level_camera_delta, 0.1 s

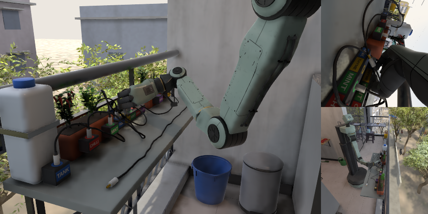R -161 295 1008, -82 43 38, -43 -3 -90, 4, tips 22 40 129, 24 74 130, 8 52 89, -13 49 80. Base. Camera 371, 0 28 96, 100 0 0

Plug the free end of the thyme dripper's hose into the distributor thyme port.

R502504499484498493501t501499500i500500500m500500500r500500500 B500500500
